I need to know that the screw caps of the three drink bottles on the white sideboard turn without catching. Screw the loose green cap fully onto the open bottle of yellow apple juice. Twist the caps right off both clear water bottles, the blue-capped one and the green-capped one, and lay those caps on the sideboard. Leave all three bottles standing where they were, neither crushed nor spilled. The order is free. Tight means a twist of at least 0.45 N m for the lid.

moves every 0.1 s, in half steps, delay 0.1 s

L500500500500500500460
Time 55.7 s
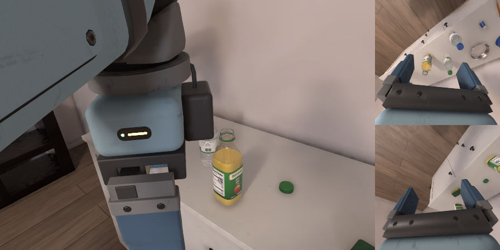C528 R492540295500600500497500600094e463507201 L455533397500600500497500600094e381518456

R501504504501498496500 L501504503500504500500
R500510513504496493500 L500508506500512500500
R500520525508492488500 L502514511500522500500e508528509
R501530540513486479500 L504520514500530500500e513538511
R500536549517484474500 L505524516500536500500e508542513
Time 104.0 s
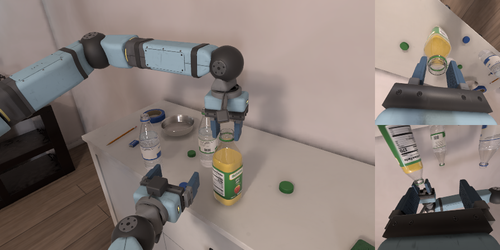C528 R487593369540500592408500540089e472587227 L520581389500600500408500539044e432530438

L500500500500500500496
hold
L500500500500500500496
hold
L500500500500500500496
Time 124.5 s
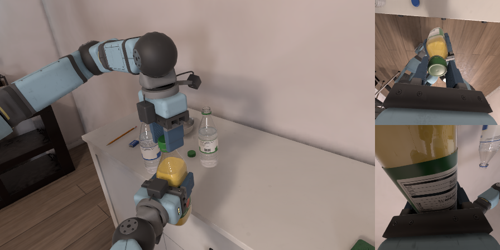C528 R488594369540500592408500540060e471590227 L485568364500600499560500420039e427537444

L498504499502554501500
L498504499502534501500
L497504501502516501500
hold
hold
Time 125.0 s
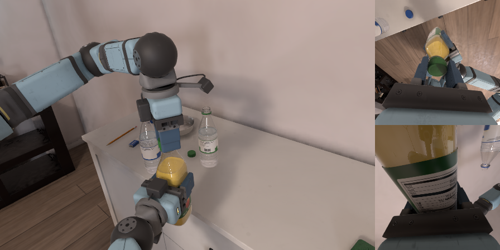C528 R488594369542500591409500542060e471589227 L485568364500600500531500405039e427538444

hold
R498494499500494500522
hold
hold
L498500499
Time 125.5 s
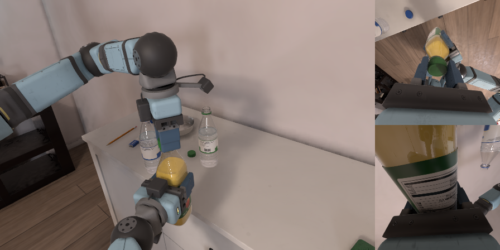C528 R488594369542500591409501542069e471588227 L485568364500600500530500405039e427538444

hold
hold
R501502498500500500512 L501494503
L506494515
L511496529
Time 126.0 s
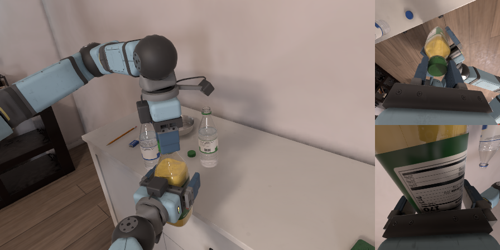C528 R488593369540500592408500540094e472588227 L485569364499600500528500404039e427538444

R497500501 L519496544e480502514
L527492556e478500516
L538490563501500498500e481502513
L544494564501502498500e489502507
L550496551500512500500
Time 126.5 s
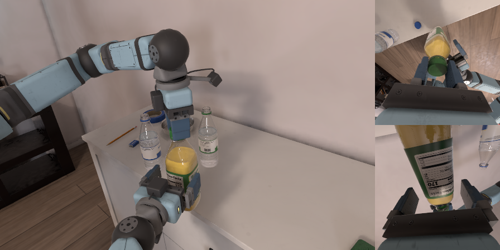C528 R487594369540500592408500540094e471588227 L492568377500600500528500404039e423539447

L557494538500522500500
L564494524501530498500
L567496514501534498500
L566500510501534498500
L559506507500530500500e534498474
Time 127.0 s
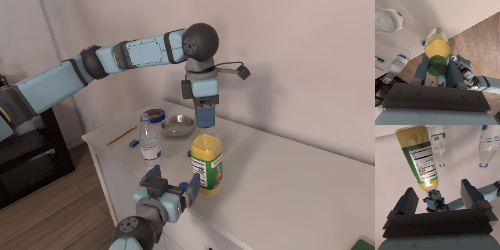C528 R487594369540500592408500540094e471588227 L508568387500600500507500400039e428540444

L545514505500522500500e526500479
L528522503501514498500e517504487
L516530501e508508494
L506532500
L503528499
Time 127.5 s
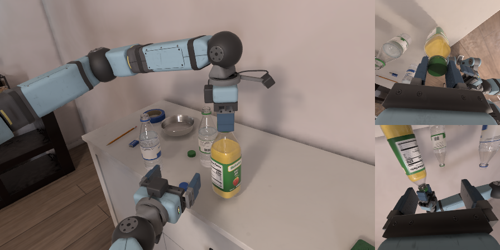C528 R487594369540500592408500540094e472588227 L519575389500600500489500401039e434542440

L499520497
L498508499
hold
hold
hold
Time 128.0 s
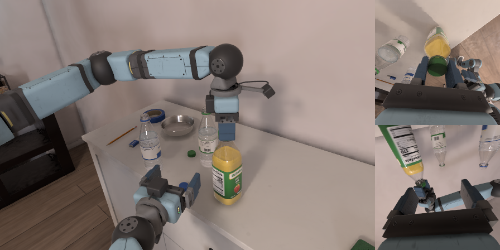C528 R487594369540500592408500540094e472588227 L519580389500600500489500401039e434544440

R492500480 L500498500502500501519
R483498458 L498498499502500501540
R473498436e502500439 L499480497500500500540
R466500427e499500428 L497458501500500500535
R473500438e497502440 L492432510
